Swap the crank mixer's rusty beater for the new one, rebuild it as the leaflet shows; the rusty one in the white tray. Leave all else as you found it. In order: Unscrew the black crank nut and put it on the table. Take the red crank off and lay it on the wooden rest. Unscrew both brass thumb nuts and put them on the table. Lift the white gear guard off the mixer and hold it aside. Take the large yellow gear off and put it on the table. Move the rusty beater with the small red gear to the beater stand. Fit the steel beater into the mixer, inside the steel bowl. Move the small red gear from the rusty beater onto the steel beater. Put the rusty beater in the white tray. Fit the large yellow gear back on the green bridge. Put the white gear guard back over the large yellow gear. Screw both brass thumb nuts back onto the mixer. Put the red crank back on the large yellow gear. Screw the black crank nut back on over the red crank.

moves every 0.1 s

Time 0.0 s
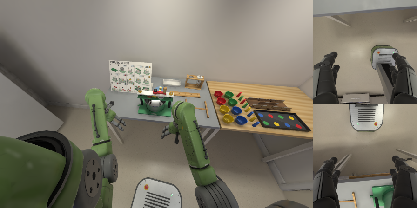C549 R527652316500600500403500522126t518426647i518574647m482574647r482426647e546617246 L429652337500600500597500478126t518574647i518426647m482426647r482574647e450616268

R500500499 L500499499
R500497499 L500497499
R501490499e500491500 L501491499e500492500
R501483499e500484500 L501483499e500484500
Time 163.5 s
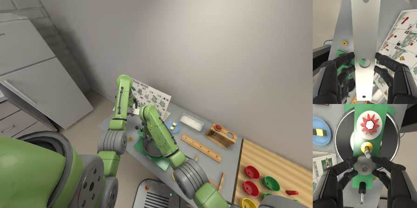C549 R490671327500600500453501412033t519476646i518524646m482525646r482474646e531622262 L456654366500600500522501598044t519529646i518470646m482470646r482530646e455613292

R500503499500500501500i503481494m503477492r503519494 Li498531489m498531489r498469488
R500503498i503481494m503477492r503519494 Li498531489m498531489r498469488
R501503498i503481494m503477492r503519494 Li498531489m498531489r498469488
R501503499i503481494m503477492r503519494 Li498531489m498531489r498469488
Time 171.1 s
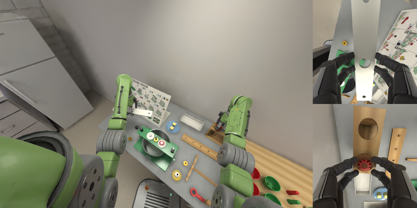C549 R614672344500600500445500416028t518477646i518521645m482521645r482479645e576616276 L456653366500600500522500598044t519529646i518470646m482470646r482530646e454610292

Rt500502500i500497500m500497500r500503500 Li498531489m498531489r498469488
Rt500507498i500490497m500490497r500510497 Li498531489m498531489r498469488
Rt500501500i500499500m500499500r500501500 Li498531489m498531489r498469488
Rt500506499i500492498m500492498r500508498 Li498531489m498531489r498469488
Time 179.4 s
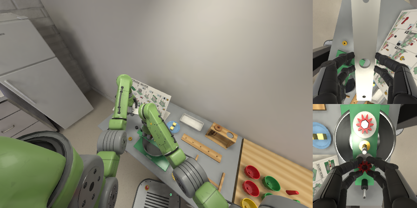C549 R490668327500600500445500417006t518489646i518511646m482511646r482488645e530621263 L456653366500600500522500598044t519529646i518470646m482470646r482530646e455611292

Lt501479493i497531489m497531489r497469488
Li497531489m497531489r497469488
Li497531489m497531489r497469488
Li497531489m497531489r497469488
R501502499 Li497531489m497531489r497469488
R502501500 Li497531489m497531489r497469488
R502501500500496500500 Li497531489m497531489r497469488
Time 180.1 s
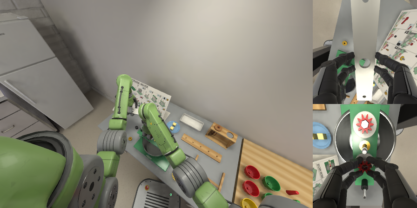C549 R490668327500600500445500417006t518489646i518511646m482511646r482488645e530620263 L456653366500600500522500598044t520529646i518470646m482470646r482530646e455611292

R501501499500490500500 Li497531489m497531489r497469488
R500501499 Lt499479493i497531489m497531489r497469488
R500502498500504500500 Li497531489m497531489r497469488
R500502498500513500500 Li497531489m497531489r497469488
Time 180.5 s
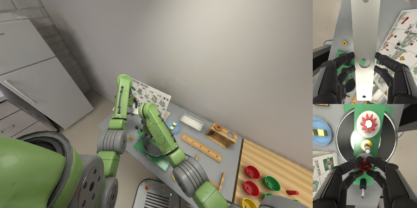C549 R489668328500600500449500414006t518489647i518511646m482511646r482488645e530620263 L456653366500600500522501598044t519529646i518470646m482470646r482530646e455611292

R500501497500516500500 Li497531489m497531489r497469488
R501501497 Li497531489m497531489r497469488
R501502497500496500500 Li497531489m497531489r497469488
R502502497500487500500 Li497531489m497531489r497469488
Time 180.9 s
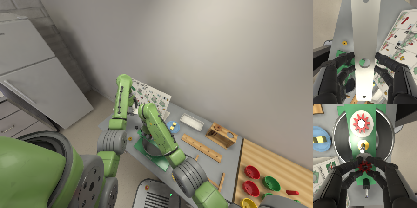C549 R489668327500600500441500419006t518489647i518511646m482511646r482488645e530621263 L456653366500600500522501598044t519529646i518470646m482470646r482530646e455611292

R503502497500485500500 Li497531489m497531489r497469488
Rm501486494r501514495 Li497531489m497531489r497469488
R503501498500504500500 Li497531489m497531489r497469488
R503501499500512500500 Li497531489m497531489r497469488
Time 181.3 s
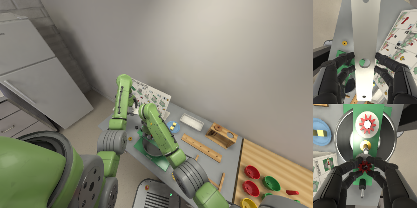C549 R490668327500600500449500414006t518489647i518511646m482511646r482488646e531621263 L456653366500600500522500598044t519529646i518470646m482470646r482530646e455611292

R502502500500515500500 Li497531489m497531489r497469488
Li497531489m497531489r497469488
R501501499500496500500 Li497531489m497531489r497469488
R501501499500491500500 Li497531489m497531489r497469488
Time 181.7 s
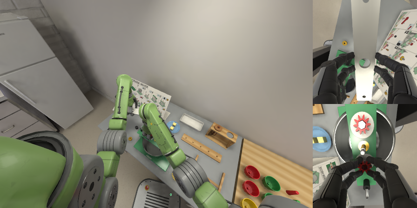C549 R490668327500600500441500419006t518489647i518511646m482511646r482488646e530621263 L456653366500600500522500598044t519529646i518470646m482470646r482530646e455611292

R500500498500495500500 Li497531489m497531489r497469488
Li497531489m497531489r497469488
Li497531489m497531489r497469488
Li497531489m497531489r497469488
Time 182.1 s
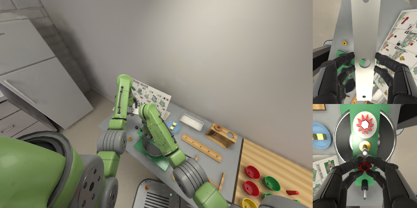C549 R490668327500600500445500417006t518489647i518511646m482511646r482488646e530621263 L456653366500600499522501598044t519529646i518470646m482470646r482530646e455611292

Li497531489m497531489r497469488
Li497531489m497531489r497469488
R501501499 Li497531489m497531489r497469488
R501503499 Li497531489m497531489r497469488
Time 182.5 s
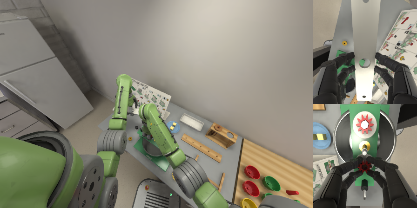C549 R490668327500600500445500417006t518489647i518511646m482511646r482488646e530621263 L456653366500600500522501598044t519529646i518470646m482470646r482530646e455611292

R501504499 Li497531489m497531489r497469488
R500504499 Li497531489m497531489r497469488
R500503499 Li497531489m497531489r497469488
R501503498 Li497531489m497531489r497469488
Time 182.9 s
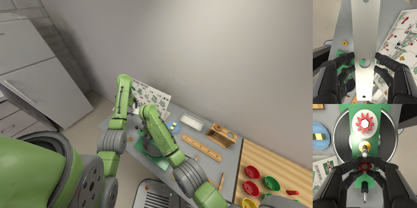C549 R490670327500600500445500417006t518489647i518511646m482511646r482488646e530622263 L456653366500600500522500598044t519529646i518470646m482470646r482530646e455611292

R501499499 Li497531489m497531489r497469488
Li497531489m497531489r497469488
Li497531489m497531489r497469488
Li497531489m497531489r497469488
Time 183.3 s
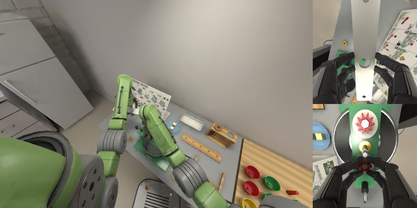C549 R490670327500600500445500417006t518489647i518511646m482511646r482488646e530622263 L456653366500600499522501598044t519529646i518470646m482470646r482530646e455611292

Li497531489m497531489r497469488
Li497531489m497531489r497469488
Rt500508497i500489496m500490496r500510496 Li497531489m497531489r497469488
R500499498t500502499i500497499m500497499r500503499 Li497531489m497531489r497469488
Rt500499500i500501500m500501500r500499500 Li497531489m497531489r497469488
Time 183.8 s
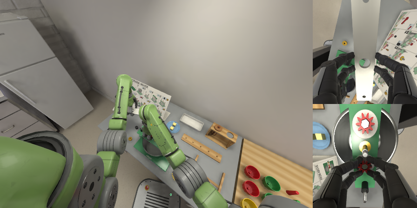C549 R490670327500600500445500417007t518488647i518512647m482511647r482487646e530622263 L456653366500600500522501598044t519529646i518470646m482470646r482530646e455611292

Rt500499500i500501500m500501500r500499500 Li497531489m497531489r497469488
Rt500498500i500502500m500502500r500498500 Li497531489m497531489r497469488
Rt500498500i500502500m500502500r500498500 Li497531489m497531489r497469488
Rt500493500i500506500m500507500r500493500 Li497531489m497531489r497469488
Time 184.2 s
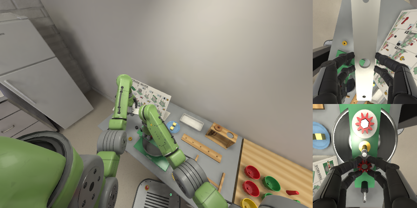C549 R490670327500600500445500417012t519486647i518514647m482513647r482485646e530622263 L456653366500600500522501598044t519529646i518470646m482470646r482530646e455611292

Rt500491499i500509499m500510499r500492500 Li497531489m497531489r497469488
Rt500492499i500509499 Li497531489m497531489r497469488
Rt500497500i500504500m500504500r500498500 Li497531489m497531489r497469488
Rt500501500m500500501 Li497531489m497531489r497469488
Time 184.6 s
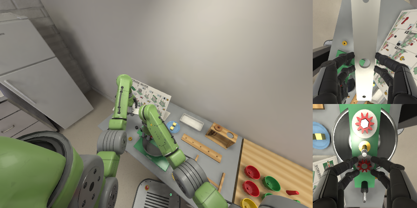C549 R490670327500600500445500417029t519478646i518522646m482522646r482478646e530622263 L456653366500600500522501598044t519529646i518470646m482470646r482530646e455611292

Ri500499500 Li497531489m497531489r497469488
Ri500499500m500499500 Li497531489m497531489r498469488
Ri500499500 Li497531489m497531489r498469488
Li497531489m497531489r498469488
Li497531489m497531489r498469488
Li497531489m497531489r498469488
Li497531489m497531489r498469488
Li497531489m497531489r498469488
Li497531489m497531489r498469488
Li497531489m497531489r498469488
Li497531489m497531489r498469488
Li497531489m497531489r498469488
Li497531489m497531489r498469488
R501496499m500499500 Li497531489m497531489r498469488
R501487499500502500500t500504499i500494498m500494498r500506498 Li497531489m497531489r498469488
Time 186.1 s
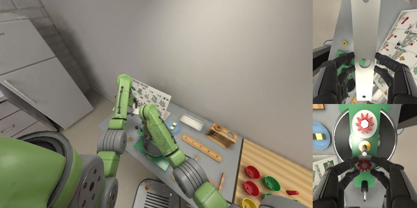C549 R490669327500600500444500417026t519479646i518521646m482521646r482479646e530622263 L456653366500600500522501598044t519529646i518470646m482470646r482530646e455611292

R503476499500506500500t500499500i500500501m500499500r500500501 Li497531489m497531489r498469488
R507465500500513500500t500503499i500495499m500495499r500505499 Li497531489m498531489r498469488
R513458502500519500500t500499501i500502501m500503501r500498501 Li497531489m498531489r498469488
R522459506500523500500m500502501 Li497531489m498531489r498469488
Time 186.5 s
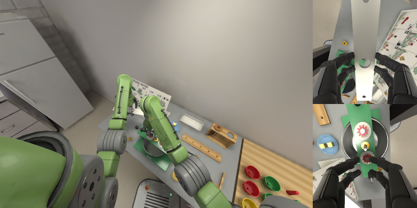C549 R494653328499600501427500431022t519480646i518518646m482518646r482482646e531615264 L456653366500600499522501598044t519529646i518470646m482470646r482530646e455611292

R531464509500526500500 Li497531489m498531489r498469488
R541470512499530500500 Li497531489m498531489r498469488
R549477513499533499500 Li497531489m498531489r498469488
R554484514500536499500 Li498531489m498531489r498469488
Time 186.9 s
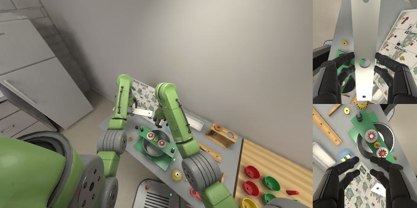C549 R513641334500600500404500473025t519480647i518520647m482520647r482480646e537607266 L456653366500600499522501598044t519529646i518470646m482470646r482530646e455611292

R556490514500538499500 Li498531489m498531489r498469488
R558496514500540500500 Li498531489m498531489r498469488
R558500513500541500500 Li498531489m498531489r498469488
R558503512500541499500 Li498531489m498531489r498469488
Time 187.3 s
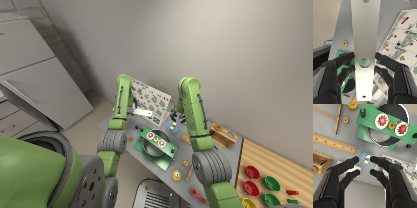C549 R538640341499600500406499534025t519480647i518520647m482520647r482480646e545605268 L456653366500600500522500598044t519529646i518470646m482470646r482530646e455611292

R558507510500541499500 Li498531489m498531489r498469488
R558509508500542499500e520506508 Li498531489m498531489r498469488
R557512506500541499500e520503507 Li498531489m498531489r498469488
R557514505501541499500e520502506 Li498531489m498531489r498469488
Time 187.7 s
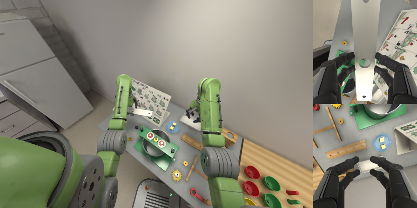C549 R563645344499600499444500583025t519480647i518520647m482520647r482480646e554607272 L456653366500600500522500598044t519529646i518470646m482470646r482530646e455611292

R556516503501541499500e520502506 Li498531489m498531489r498469488
R556517502501540499500e521505506 Li498531489m498531489r498469488
R556519500500538499500 Li498531489m498531489r498469488
R554522498500536499500 Li498531489m498531489r498469488
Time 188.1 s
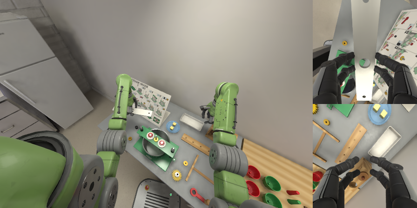C549 R588652345500600499501501600025t519480647i518520647m482520647r482480646e563609274 L456652366500600500522500598044t519529646i518470646m482470646r482530646e455611292

R553523496501535499500 Li498531489m498531489r498469488
R552524493501533499500 Li498531489m498531489r498469488
R550524492501529499500 Li498531489m498531489r498469488
R541521492501523499500 Li498531489m498531489r498469488
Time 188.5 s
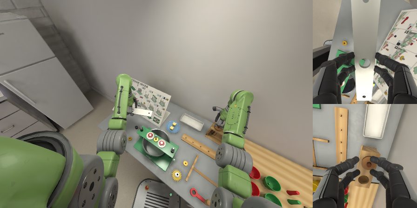C549 R610663342499600499547501588025t519480647i518520647m482520647r482480646e573616276 L456652366500600500522500598044t519529646i518470646m482470646r482530646e454611292

R531517493501517499500 Li498531489m498531489r498469488
R519511495500510499500 Li498531489m498531489r498469488
R509505497500505499500 Li498531489m498531489r498469488
R502502499 Li498531489m498531489r498469488
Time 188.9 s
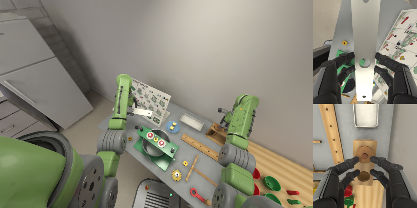C549 R618668341500600499559501581025t519480647i518520647m482520647r482480646e578618276 L456652366500600500522500598044t519529646i518470646m482470646r482530646e454611292

Li498531489m498531489r498469488
Li498531489m498531489r498469488
Li498531489m498531489r498469488
Li498531489m498531489r498469488
Li498531489m498531489r498469488
R499499499 Li498531489m498531489r498469488
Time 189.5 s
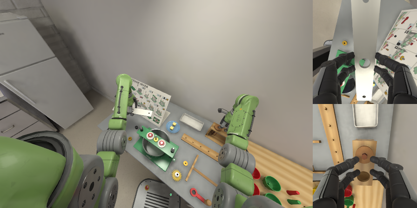C549 R618668341500600500559500581025t519480647i518520647m482520647r482480646e578618276 L456652366500600500522501598044t519529646i518470646m482470646r482530646e454611292

R498499499 Li498531489m498531489r498469488
Li498531489m498531489r498469488
Li498531489m498531489r498469488
Li498531489m498531489r498469488
Li498531489m498531489r498469488
Li498531489m498531489r498469488
Li498531489m498531489r498469488
Li498531489m498531489r498469488
Li498531489m498531489r498469488
Li498531489m498531489r498469488
Li498531489m498531489r498469488
Li498531489m498531489r498469488
R499499497501507500500 Li498531489m498531489r498469488
